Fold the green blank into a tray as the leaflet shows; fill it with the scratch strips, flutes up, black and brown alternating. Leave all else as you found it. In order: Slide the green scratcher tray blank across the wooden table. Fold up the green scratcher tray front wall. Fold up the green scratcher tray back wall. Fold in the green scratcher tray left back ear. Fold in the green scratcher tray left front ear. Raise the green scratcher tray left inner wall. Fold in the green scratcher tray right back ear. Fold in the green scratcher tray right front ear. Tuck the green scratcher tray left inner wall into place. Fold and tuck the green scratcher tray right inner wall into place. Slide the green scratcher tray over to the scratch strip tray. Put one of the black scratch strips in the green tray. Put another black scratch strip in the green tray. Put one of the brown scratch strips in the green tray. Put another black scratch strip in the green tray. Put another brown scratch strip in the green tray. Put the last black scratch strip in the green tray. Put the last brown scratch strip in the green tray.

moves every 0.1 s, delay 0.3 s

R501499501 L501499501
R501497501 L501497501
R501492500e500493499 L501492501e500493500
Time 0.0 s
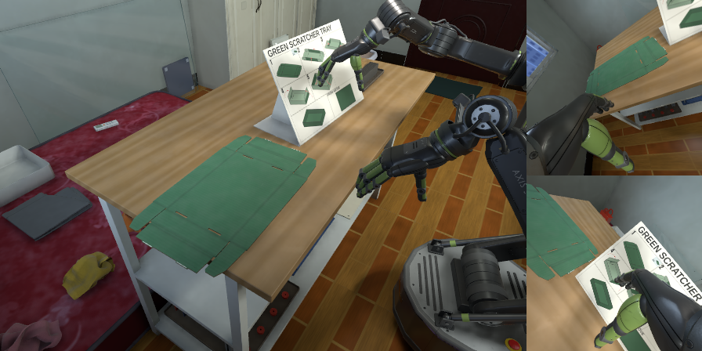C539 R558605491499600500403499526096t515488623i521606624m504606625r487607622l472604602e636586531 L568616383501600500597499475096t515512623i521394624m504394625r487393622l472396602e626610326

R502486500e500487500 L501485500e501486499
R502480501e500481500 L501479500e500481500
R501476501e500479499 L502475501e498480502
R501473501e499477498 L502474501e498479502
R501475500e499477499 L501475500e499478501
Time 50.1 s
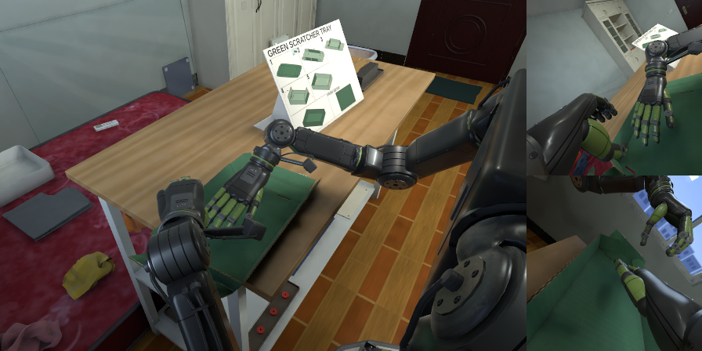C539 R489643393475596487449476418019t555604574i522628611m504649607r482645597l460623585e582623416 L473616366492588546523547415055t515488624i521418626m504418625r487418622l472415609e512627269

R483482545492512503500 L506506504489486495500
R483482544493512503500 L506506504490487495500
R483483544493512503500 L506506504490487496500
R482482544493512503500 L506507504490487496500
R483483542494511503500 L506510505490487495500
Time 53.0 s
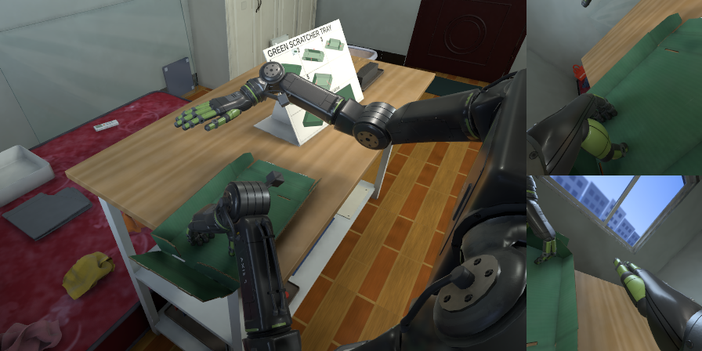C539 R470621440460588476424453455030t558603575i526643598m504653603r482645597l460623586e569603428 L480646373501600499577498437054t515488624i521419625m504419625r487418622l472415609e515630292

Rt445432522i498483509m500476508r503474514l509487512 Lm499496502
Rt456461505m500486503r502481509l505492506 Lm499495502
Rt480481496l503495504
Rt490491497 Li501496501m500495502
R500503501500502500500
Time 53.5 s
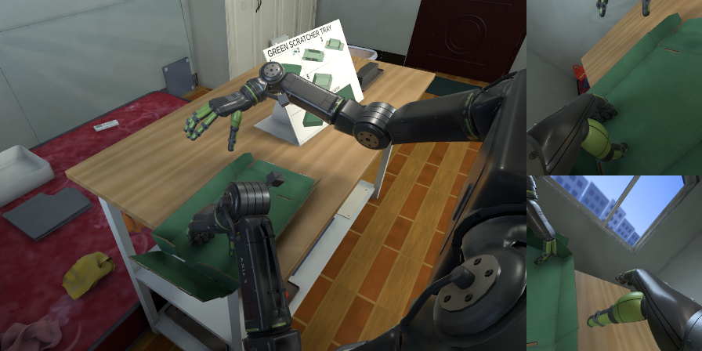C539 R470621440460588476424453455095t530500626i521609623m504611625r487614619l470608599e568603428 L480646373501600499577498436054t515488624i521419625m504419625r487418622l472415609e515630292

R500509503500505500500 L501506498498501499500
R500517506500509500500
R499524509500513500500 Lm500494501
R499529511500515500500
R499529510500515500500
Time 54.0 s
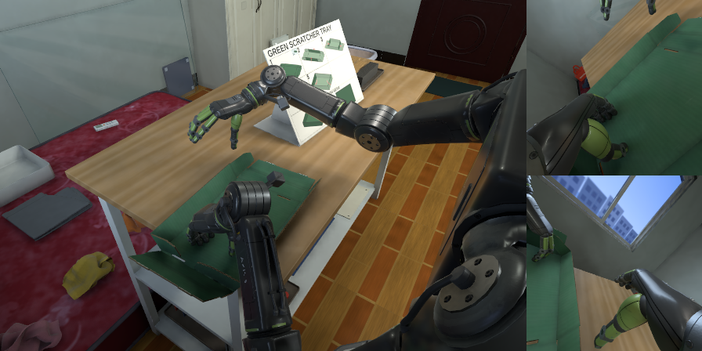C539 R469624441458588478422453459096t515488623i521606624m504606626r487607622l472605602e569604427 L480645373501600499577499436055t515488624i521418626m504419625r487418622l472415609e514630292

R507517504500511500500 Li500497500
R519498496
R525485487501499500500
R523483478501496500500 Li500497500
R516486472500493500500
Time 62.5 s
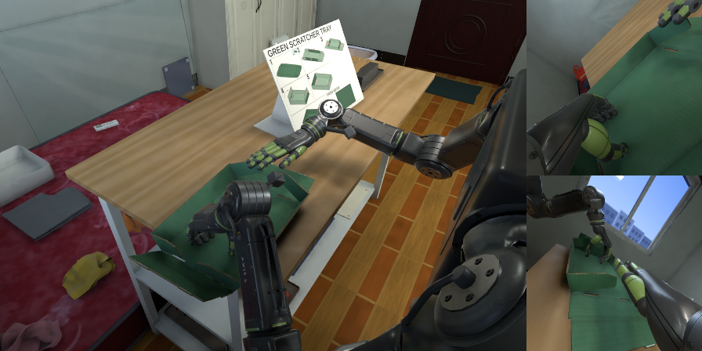C539 R514643428468586461426451454030t556604574i526643596m504654602r482645598l461620589e610624426 L480645373500600499577499436054t515488624i522419625m504418625r487418622l472415609e514630292

R497516496501498499500t498500501l499503496
R498517496501498499500r497498502
R498518496500498499500t500499502l500503495 Lm500495501
R497515497l500503495
R498510498500499497500r495496504l500503495
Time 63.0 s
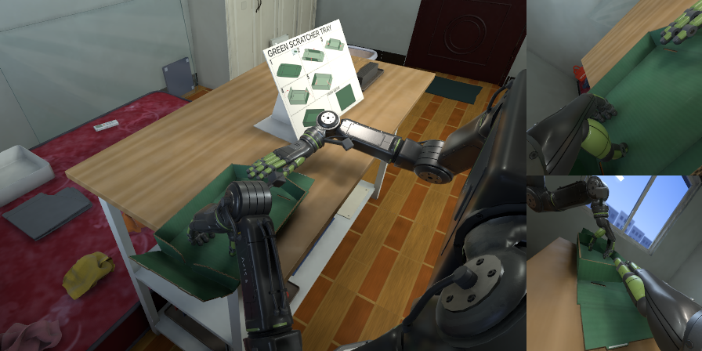C539 R513651427467586460427450453029t556605573i526643596m504654602r485647595l460620589e609626424 L481645373500600499577499436055t515488624i521418626m504417625r487418622l472415609e514630292

Rt501498502r494495505 L499502499m501496502
Rr494495505l500502495 L500495499
R499505499501500497500t502497502r493496504l500502495 L500492499i501501500
Rt503497503r493493507l500502495 Li501500500m500501500
Rt501498503r494493508l500501496 Li500499500m500504498
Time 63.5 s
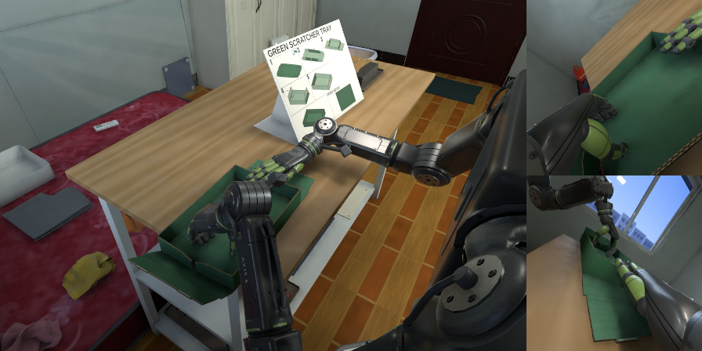C539 R513655426467585459429449452028t554605573i526643596m504654602r485647595l460622587e607626423 L481645373501600498577498436055t515488624i521418625m504416625r487418622l472415609e514630292

Rt503497503 Lm500505498
Rt501498503
Rt501498503r495495506l501501500
Rt502498503 L499497500t500493500i500507500m500507500r500507500l500507500
Rl501501501 L497487499501501500500t500488500i500512500m500512500r500512500l500511500
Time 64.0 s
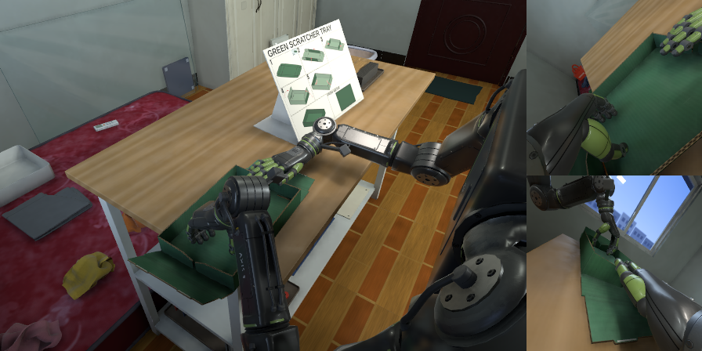C539 R512655426467585460429449452029t554604574i526643596m504654602r482645596l460623581e607626423 L481644373502600497577497436055t515488624i521418625m504417626r487418622l472415609e514630293

Rl501500501 L495475498502503501500i500512500m500512500r500512500l500511500
Rt503497503 L492461497503504503500t500496500i500502500m500501500r500506500
Rr496493507l501500501 L490454494505507505500t501482496i500509498m500504499r500503500l500504500
L487464486508510505500t500496499i500504499m500502500
Rt503498502r496493507l501500502 L485480478509513506500t501484496i500511498m500507499
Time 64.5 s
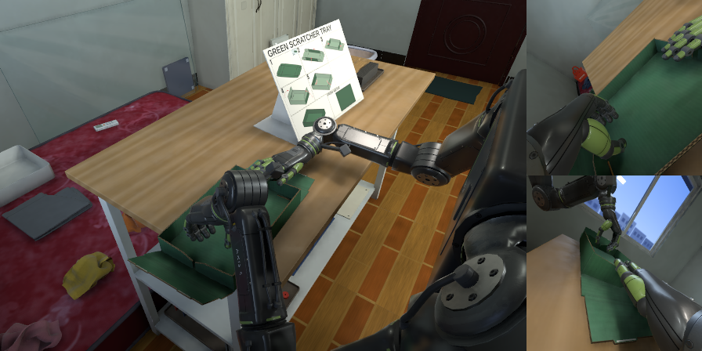C539 R512655427467585460429449452030t555604575i526643596m504654602r482646596l460624582e607626423 L480638373501600499575498434035t515479625i521428626m504428625r487428622l472425609e511628294

L484490473510515506500t499506502i500497501m500499501
L484495472510515506500t499506502i500497501m500500501
Rt503497502l500499501 L485498473511515506500
Rl500500501 L486498474511515506500m500501500
R501507498t503498502 L485498473510515506500
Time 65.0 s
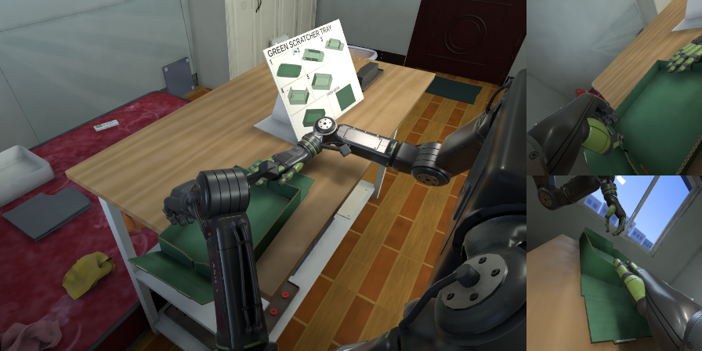C539 R512654427466585460429449452030t556604575i526643596m504654602r482645597l460624584e607626423 L473622365492599513560515421015t516465622i521437624m504433625r488431622l472429609e506625282

Rt502498501l501499501 L485499473510515506500
Rt502499501 L486501474511515505500
Rt503498502 L487503473512515504500
Rt502499502r497494506l501499502 L487506472512514503500
Rt503498501 L488509472512514502500
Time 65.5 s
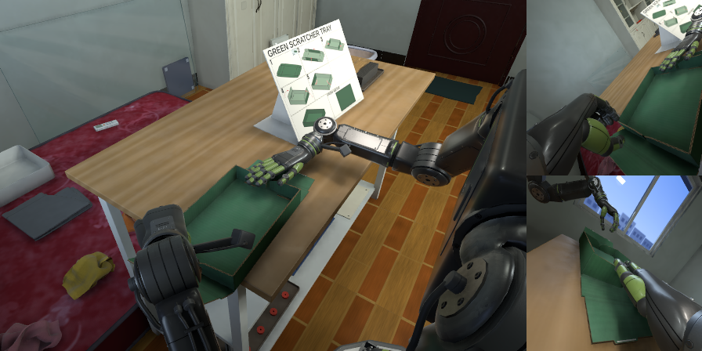C539 R512654426466585460429449452030t555604575i526643596m504654602r482645597l460624585e607626423 L465621351488593535533537413027t515474625i521432625m504432626r488431622l472429609e511623258

Rt503498502r497494507 L489510473513515501500
Rl502497503 L490513474513515501500
Rr497494507l502496504 L491520478513514501500
Rt503498502r497494507l502497503 L494527485511512501500
Rr497494506l501500500 L498529495507508501500
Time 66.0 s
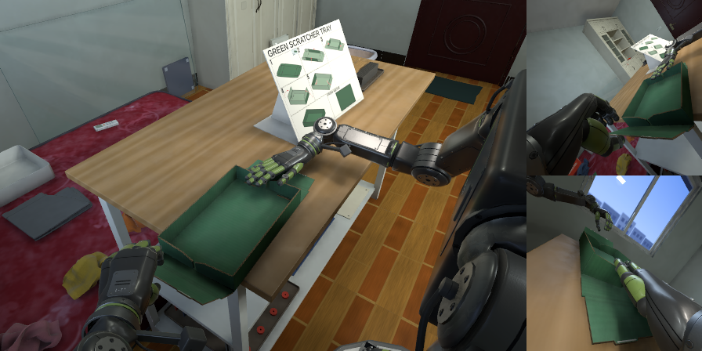C539 R512655426466585460429449452030t555604574i526643596m504654602r482645597l460623585e607627423 L458624336496582557508557418027t515474625i521432625m504432626r488431622l472429609e517621248

Rt502499501r497493507l501501499 L500525502504504500500
Rt504498501l501501498 L501514503501502500500
Rt503498501l501501498
Rt502498501
Rl502500500
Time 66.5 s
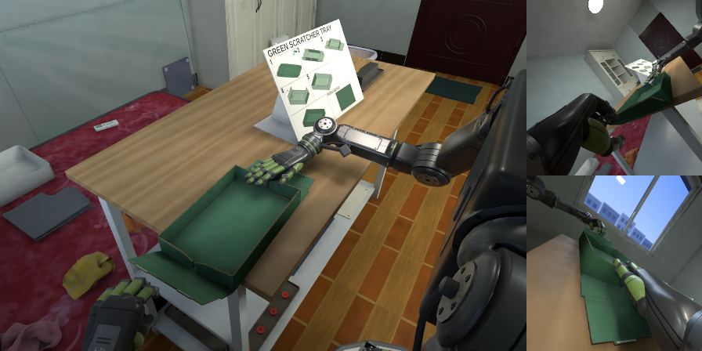C539 R512654426466585460429449452030t556604575i526643596m504654602r482645597l460622587e607627422 L456637330506570571493571430027t515474625i521432625m504432626r488431622l472429609e517625255

Rl501501500
Rt502498502r496493507
Rt503498502l501500500 L503500505
Rr496493508l501501499 L507501512
Rt502498501l501502498 L510497516500502500500
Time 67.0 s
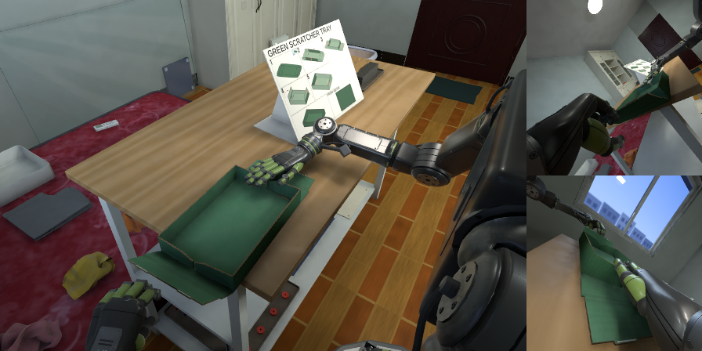C539 R512655426466585460429449452030t555604574i526643596m504654602r483645597l460622585e607626423 L456638330507571570493571430027t515474625i521432625m504432626r488431622l472429609e517626255

Rt502498501l502501500 L510490517500506500500
Rl501502498 L509486519500509500500
Rt506497501 L509485521500511500500
Rt507497501 L509485522500512500500
Rt507497501r496491509 L509486522500512500500i501499500
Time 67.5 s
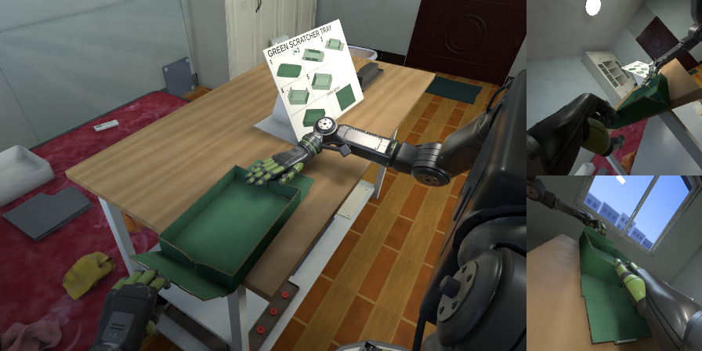C539 R512655426466585460429449452030t554604574i526643596m504654602r482647596l460622586e607627423 L460637336510571570490571430027t515474625i521432625m504432626r488431622l472429609e517626257

Rt506497501 L510489523500511500500i500499500
Rr496491509 L511492524500511500500
Rt503498501l501502498 L511495522500508500500m499499500
Rt502498501 L511498517
L510503512500501500500m500499500
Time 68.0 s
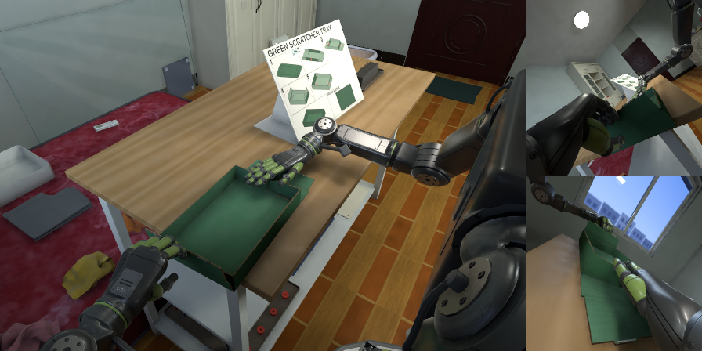C539 R512654427466585460429449452031t558603574i526643596m504654602r483645597l460622586e607626423 L465630347524571566475570433027t515474625i521433625m504433625r488431622l472429609e508624266

Rt501499502l501503497 L508509510i501496501
Rt502498502 L505513509
Rr496492509 L503516509i501494502
Rt499499502 L502514508496500502500
Rt495501502 L501509506490499505500
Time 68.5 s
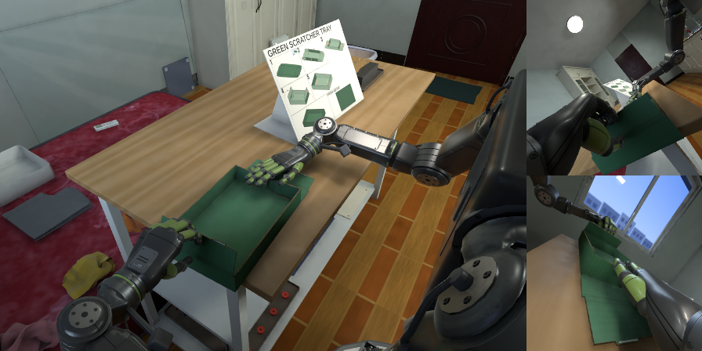C539 R512655426466585460429449452031t557603574i526643596m504654602r483645597l460623585e607626423 L470630356529571564470571436026t515474625i521435624m504432625r488431622l472429609e507624272

Rr496492508 L501505505486499507500
Rt494501502l502501499 L501504505485500507500t501500500i499501500m500501500
L501504505484500507500
Rt495500502r497491509l502500499 L501505505484500507500i499502499
Rt496500502 L502505505485500507500
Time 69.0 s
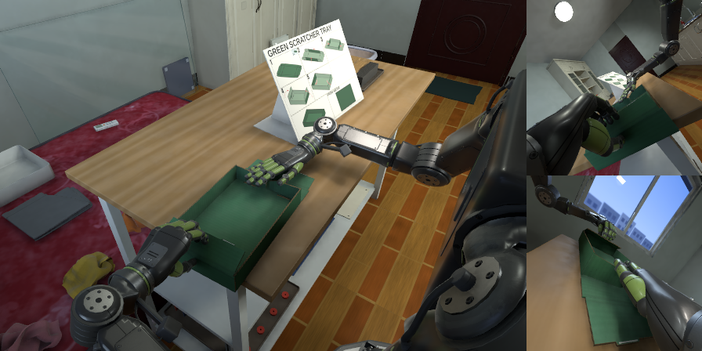C539 R512654426466585460429449452030t554604575i526643596m504654602r482646596l460624584e607626423 L471635358525579555466561428030t515475625i522429626m504431625r488431622l472429609e506624273

Rl502499500 L502505504485500507500m499501501
Rt497501501r498492508l502499500 L502505504485500507500t500499499i500501500m499500501
Rl502500498 L502506505485500507500
Rl502501497 L502506505485500507500
Rt500499500r499493507l502502496 L501507504486500507500t500498500m500498501
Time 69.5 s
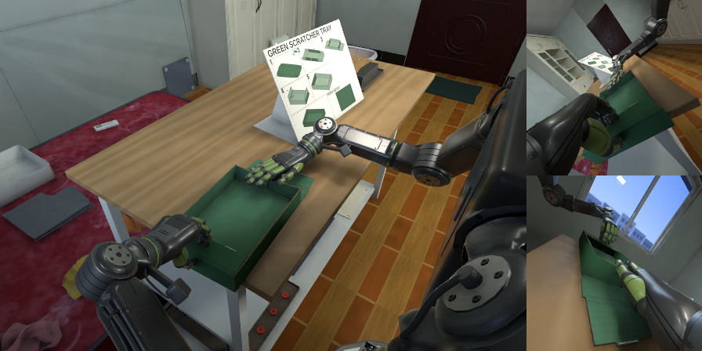C539 R512654426466585460429449452029t552604575i526643596m504654602r481644598l460624584e607627422 L471637360514594531460534415029t515476625i521431625m504433625r488431622l472429609e500618273

Rl502503495 L501508503486500507500i500501500m500499501r500505500l500505500
Rt501499500l501503494 L501509502486501506500t500494499i500503499m500500501r500507500l500507500
Rt500499501r498493507l501503494 L502510502486501506500t501492498i500504499m500501500
Rt501499501r498493507l501504492 L502510502486500506500
Rr498493507l500504492 L502510502486500507500
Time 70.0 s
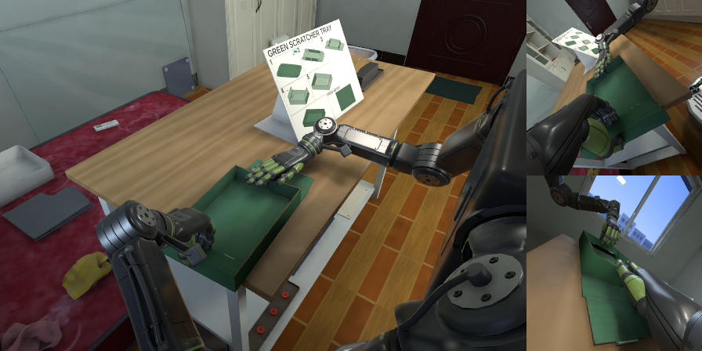C539 R512654426466585460429449452029t551605574i526643596m504654602r482644598l460623585e607627422 L472639361502600506457506410030t515477624i521432625m504433625r487432622l472430609e494614278

Rl500504492 L502510502486500506500t501491499
Rr498493508l499504492 L502509501490500504500t501490499m500501500
Rl499503492 L501505500495500502500t501489498i500501500r500502499
Rl499503492 Lt501489498
Rt501499502 Lt501492499i500499500r500501500
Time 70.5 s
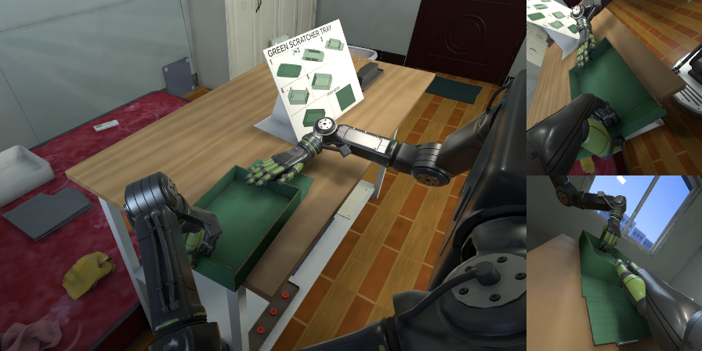C539 R512655426466585460429449452029t552605574i526643596m504654602r482644598l461626581e607626423 L472643361490598481457478413027t515477624i521436624m504433625r487437622l472436609e491610285

Rl500496506 Lt500495499i500498500m501500500
Rl500494511 Lt500496499
Rt499500501l501492512 Lt501485496i500504499m500502499r500502499
Rt498500501l500496506 L500502499t502481495i500507498m500503499
L499501498t502480495m500504499r500503499
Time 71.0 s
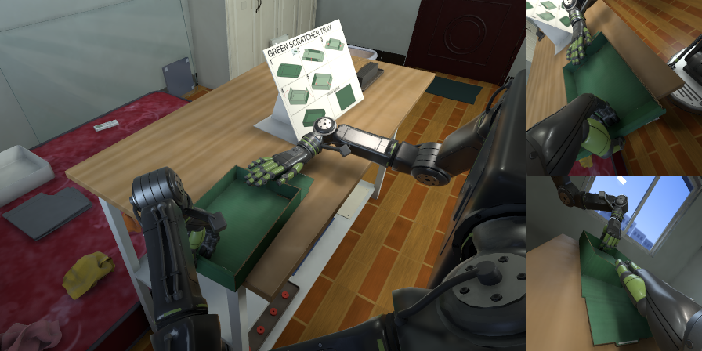C539 R512654426466585460429449451029t553605574i526643596m504654602r482645597l460629574e607626423 L472643361488596477457474414027t515477624i521435624m504434625r487437622l472436609e491609287

L499500498t502481495i500505499
Rl501497504 L499499498t502481495i500506499m500505499
Rl501498503 Lt502481495i500507499m500505499r501504499l500501500
L499499498t502481495i500508498m500507498
Rr498493507l501497504 L499498498t502479494i499510497m500508498l500502500
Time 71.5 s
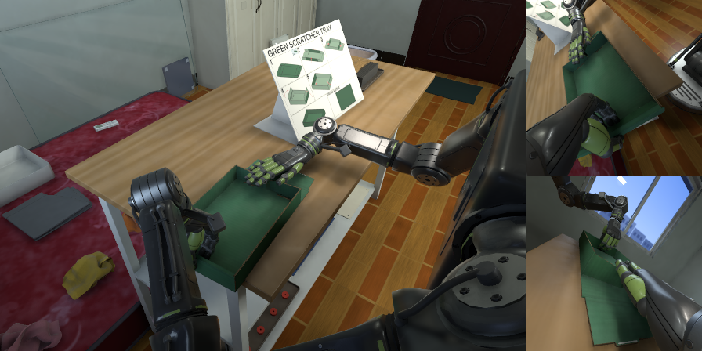C539 R512654426466585460429449451029t552605574i526643596m504654602r482645598l459625582e607627422 L471643360488596477457474414021t515473623i521438624m504435624r487438621l472436609e491609286

Rl501496505 L499499498t502478493i499512496m500509497l501503500
L499499498t502477492m500510497r500505498
Rl501496505 Lt502476492i500513496m500511496
Lt503475491i500513496l500501500
Rr498494506l501495506 Lt503473490i500514495m501511495
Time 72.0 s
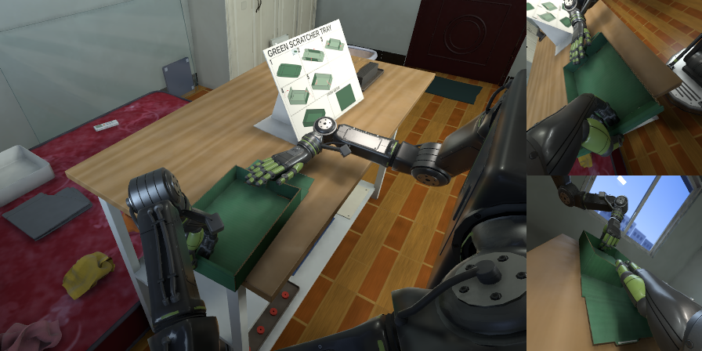C539 R512654426466585460429449451029t552605574i526643596m504654602r482644598l460625583e607627423 L471643359488597477456474414019t515471624i520438624m504435625r488438621l472438609e490609285

hold
Rr498495505 Lt503471489i499515495m501512496
Rl501494506
Rl502494507 Lt503469488i499516494m500512496
Lt503468487i499517493m500512495
Lt504467486
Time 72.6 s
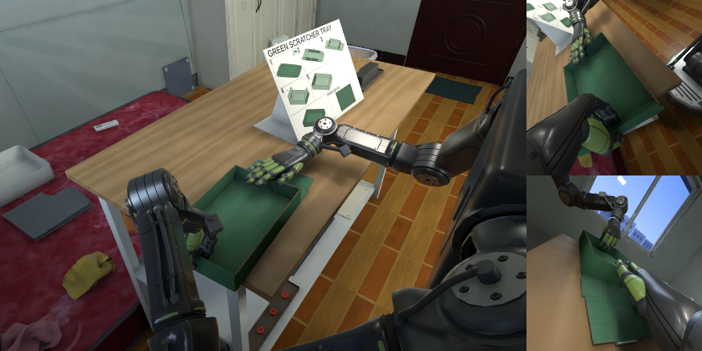C539 R512654427466585460429449451029t552605574i526643596m504654602r482644599l460624583e607627422 L471643359488597477456474414018t515470624i521439625m505436625r487439621l473440609e490609285

Rr498496504l501494507
Lt504466484i500518492m500513494
hold
Rl501494506 Lt504465483i499519491m500514494r501504499
hold
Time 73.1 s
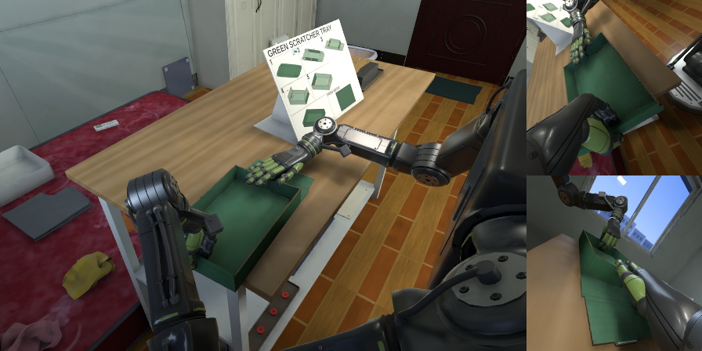C539 R512654427465585460429449451029t552605574i526643596m504654602r482643599l460624583e607627422 L471643359488597478456475414017t515470624i520439625m504436625r487439621l473440609e491609285

Rl501493507
Rr498497504l502492509 Lt505466484i501518493m501511496r500503500l500502500
Rt499500500
Rr498498503l502491509 Li500517493l500502500
Rl502491509 L502500503499500501500t501475489i497512495m500506498
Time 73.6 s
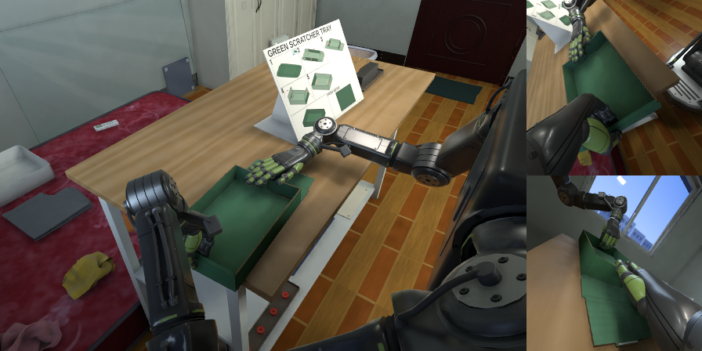C539 R512654426465585460429448451029t552605574i526643596m504654602r482643599l460624583e607627422 L470643358488596476457474414005t515464622i519445622m504443622r488442620l473440609e490609285

Rr499498503 L502501503497500502500t500481493i498508497m500504499
Rt500500501l502491509 L502502504495500502500t501486495i502505498m500503499r500501500
Rr499496505l502491509 L501504504494500503500t500489496i501504499m500502499
Rr499496505 L502505503494500503500t500490497i500503499m500501500r500499500
Rl502491509 L502506503495500503500t499491498i500502500m500499501
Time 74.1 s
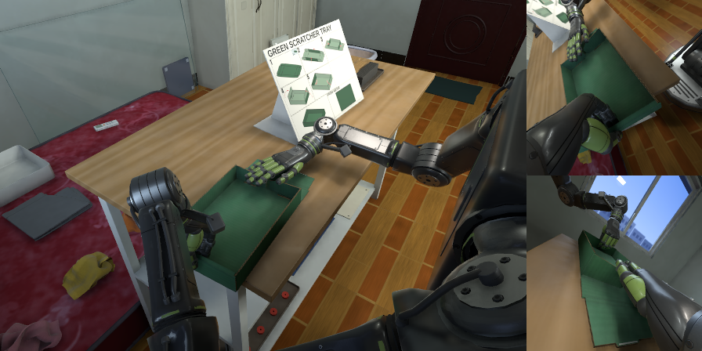C539 R512654427465585461429448452029t551605574i526643596m504654602r482646596l460623584e607627422 L471643358486595473458470414005t515465623i520445623m504444623r488443620l472442609e490609286

Rt500500499r499496504 L501506502496500502500t499492498i501500500r500499501
Rl501496504 Lr500499501
Rr499494506 Lt500492498i500499500m500499500
Rt499500501r498493507 Lt500493499
Rt500500501r498492507l501500500 Lt500494499
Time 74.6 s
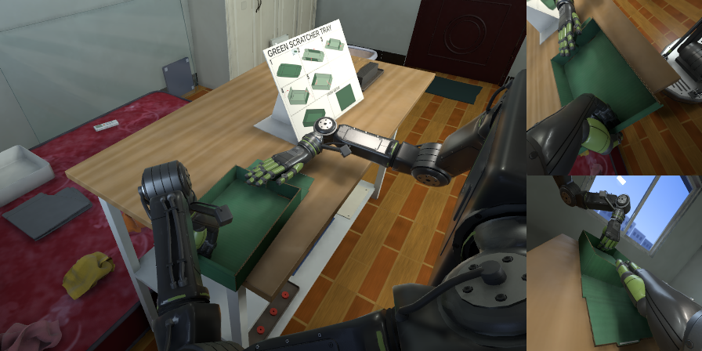C539 R512654427466585460429449452029t551605574i526643596m504654602r482648594l461615593e607627422 L471644359482592465460461417008t514467623i521445623m504443624r488442621l472442609e490608289

Rl501501499
Rr498493505l501503498
Rt500499501r498494505l501503497
Rt498499502r498495504l500504496 L500499500m500499500
Rt500498502l500505495
Rt500499503r498496504l500504496 Li500502500m500501500l500501500
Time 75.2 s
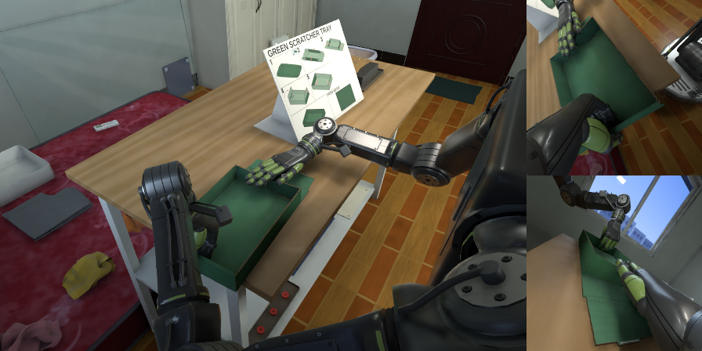C539 R512655426466585460429449452028t551606573i526643596m504654602r483644597l462615593e607627422 L470645358482592465460461417009t514467624i521444624m504442624r488442621l472442609e490608289

Rr498496505l500505495
Rr497497504l500506494
Rt499498503r497495506l500507493 L500499500l500501500
Rt498498503r497495506l501507492
Rt499498503r497495507l501507491
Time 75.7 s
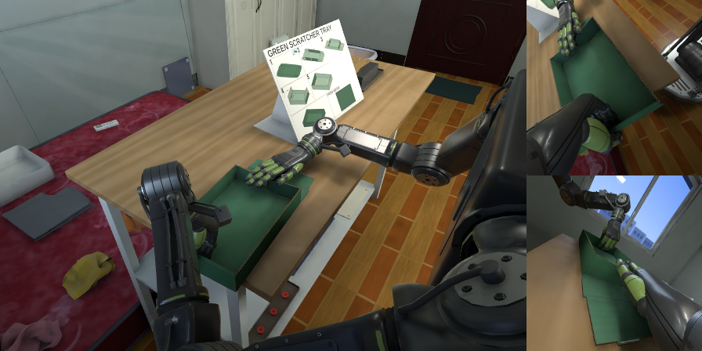C539 R512655426467585460428450452028t552606573i526643596m504654602r483644596l461617591e607626423 L470645358482592465459461418009t514466624i521444624m504442624r488442621l472443609e490608289

Rt501497503r497494507
Rt501498503r497494507 L500500500t500496499
Rt500498503l502504495 L501501501t500499500i500501500m500501500
Rr497494507l502503497 L502502502t500502500i500498500m500498500r500498500l500498500
Rr497493508l501499502 Lt500503500i500496500m500496500r500496500l500496500
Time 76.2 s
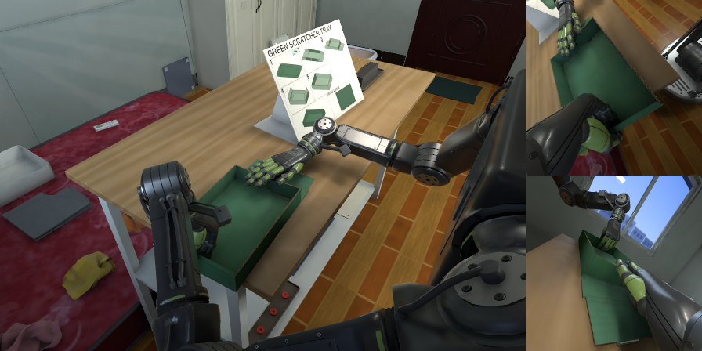C539 R512655426467585460428449452029t551605574i526643596m504654602r483646596l459625582e607626423 L470645358482592465459461417009t514466624i521444624m504442624r488442621l472444609e490608289

Rr497494507l500498503 Lt500506499i500491500m500491500r500490500l500491500
Lt501511500i500487501m500488501r500490500l500487500
Rl500498502 Lt501511500i500489501m500490501r500490500
Rl500498503 Lt501506500i500490501m500492501r500494500l500490500
Rl500497504 Lt500501500i500491501m500493501
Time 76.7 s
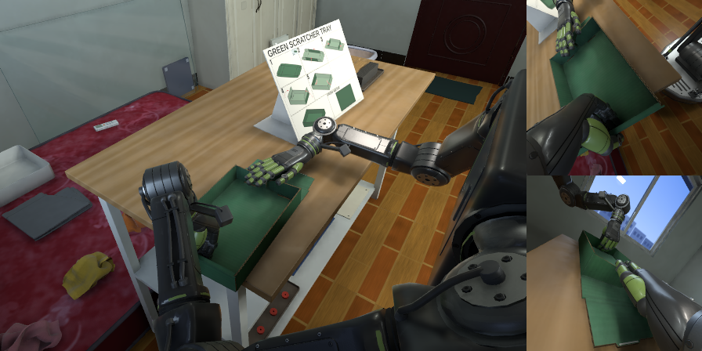C539 R512654426466585460429449452029t551604575i526643596m504654602r482645597l461627580e607626423 L471645359482592465459461417017t514472624i521440624m504438624r488438621l472440609e490608290

Rt501499501l500496505 L501501500t500498500i501490501m500493501
Rl500496505 L501501500501500499500i501490502
Rt501500501r498493507 L500500499505501497500i501490502m500494502
Rl500496505 L499500498508501495500i500491502
Rt500500501 L499500497510501495500i500491501
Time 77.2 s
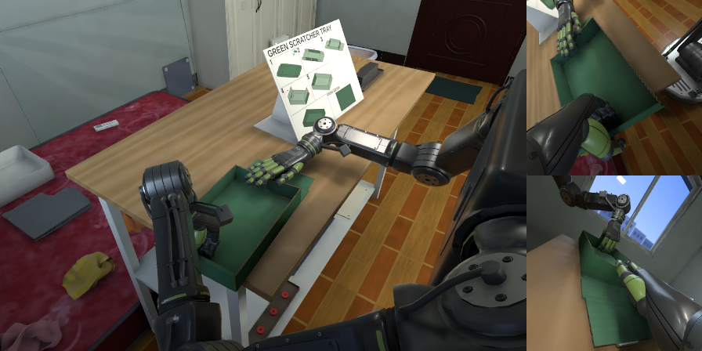C539 R512654426466585460429449452029t551604575i526643596m504654602r482645597l460625582e607626423 L471645359482592465459461417034t515480624i521432624m504429624r488428621l472426610e490608290

Rr498495506 L498499497510501495500
Rt500499500 L498499497510501494500i500495500m500501500
Rr498495506 L499495497510500494500i500502500m500503499
Rt499500500r498495505l501496505 L499483497510500495500i500506499m500504499
Rt501500500r499494506 L499473498510500495500
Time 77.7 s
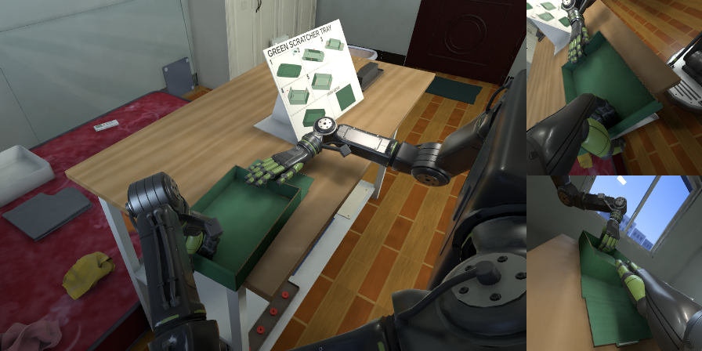C539 R512654426466585460429449451029t552605575i526643596m504654602r482644598l460625583e607627423 L471644359489597479455477414041t515479624i521422626m504424626r488428621l472425610e491610284

L499470498510500495500i500504500
Rt500500501r499494506l501495505 L498474496510500494500i500502500
L496486491512500494500
L494497486513499493500
Rl501493507 L493501484513499492500
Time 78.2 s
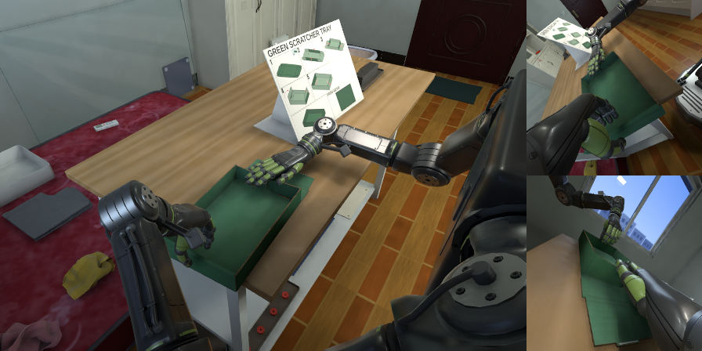C539 R512654427466585460429449451029t551605574i526643596m504654602r482645598l460625583e607627422 L471635358499600499454498411037t515479624i521427625m504428625r488428621l472425610e491610279

L493504485513499493500
Rt500499501 L495511489514499493500
Rt501499500r499496504l501492509 L497516493512500494500
Rl501491509 L499515497506500497500
Rt499500500l501491510 L500511500502500499500
